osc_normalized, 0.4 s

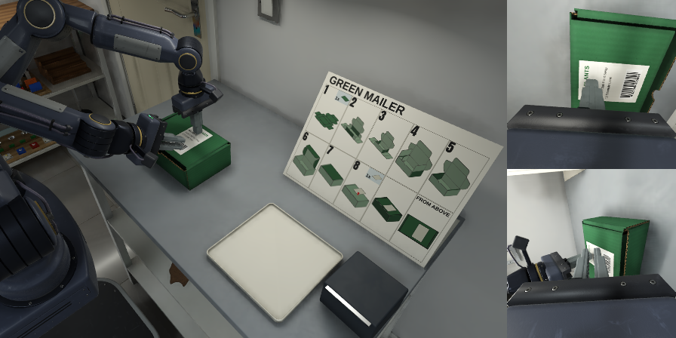R 458 -102 141, 83 1 -55, -55 0 -83, 8. L 567 -34 91, 0 0 -100, -100 -1 0, 0. Base. Camera 89 -736 711, 52 52 -68, 71 -70 1

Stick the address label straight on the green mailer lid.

[0.095, -0.554, 0.188, 0.003, 0.109, -0.008, 0.84, -0.184, -0.005, -0.046, 0.000, 0.000, 0.000, 0.99, 0.000, 0.000, 0.000]
